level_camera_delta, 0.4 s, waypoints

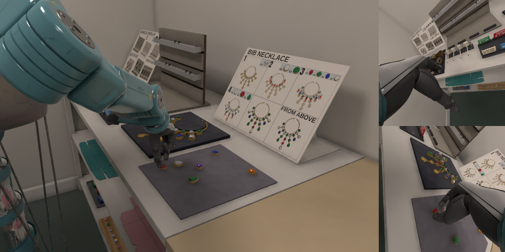R -70 387 690, 0 100 0, 35 0 94, 13, tips 15 27 124, 15 67 125, 7 43 74. L -602 179 1129, 0 100 0, -51 0 -86, 96, tips 15 12 123, 21 -106 124, 4 -106 125. Base. Camera 418, 0 39 92, 100 0 0

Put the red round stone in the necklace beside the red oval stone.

R501517500500500500499t500499500i500500500m500500500 L500500500
